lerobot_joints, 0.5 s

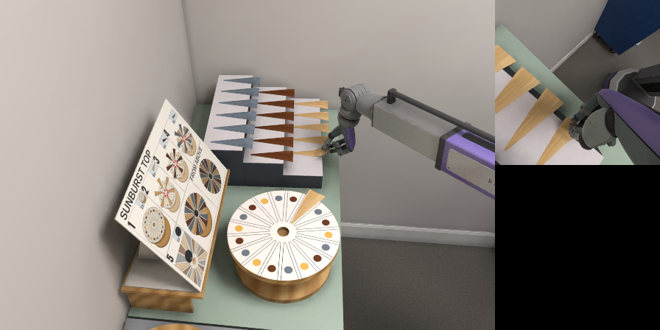R joints 48 83 199 5 -76 126, 562 -524 87, 71 3 -71, -70 -9 -71, 0, tips 15 42 122, 23 54 121, 6 53 123, -8 30 73, -17 31 64. Torso joints 691. Base. Camera 633 624 1109, 12 -71 -69, -99 -13 -4
{"j1.pos": 48.5, "j2.pos": 82.9, "j3.pos": 199.2, "j4.pos": 5.2, "j5.pos": -76.3, "j6.pos": 125.8, "grip.pos": 0, "thumb_x.pos": 15.3, "thumb_y.pos": 42.5, "thumb_z.pos": 122.1, "index_x.pos": 23.2, "index_y.pos": 53.9, "index_z.pos": 120.9, "middle_x.pos": 5.9, "middle_y.pos": 52.7, "middle_z.pos": 123.2, "ring_x.pos": -8.2, "ring_y.pos": 29.9, "ring_z.pos": 73.0, "little_x.pos": -16.9, "little_y.pos": 31.2, "little_z.pos": 64.2, "t1.pos": 691.1, "forward.pos": 0.0, "left.pos": 0.0, "turn_left.pos": 0.0}

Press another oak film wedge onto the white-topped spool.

{"j1.pos": 46.9, "j2.pos": 88.7, "j3.pos": 210.6, "j4.pos": 4.9, "j5.pos": -81.9, "j6.pos": 127.9, "grip.pos": 0, "thumb_x.pos": 16.5, "thumb_y.pos": 57.1, "thumb_z.pos": 116.0, "index_x.pos": 22.3, "index_y.pos": 48.1, "index_z.pos": 119.0, "middle_x.pos": 5.4, "middle_y.pos": 44.2, "middle_z.pos": 119.4, "ring_x.pos": -8.0, "ring_y.pos": 27.8, "ring_z.pos": 65.5, "little_x.pos": -15.8, "little_y.pos": 30.7, "little_z.pos": 58.8, "t1.pos": 691.2, "forward.pos": 0.1, "left.pos": 0.0, "turn_left.pos": 0.0}
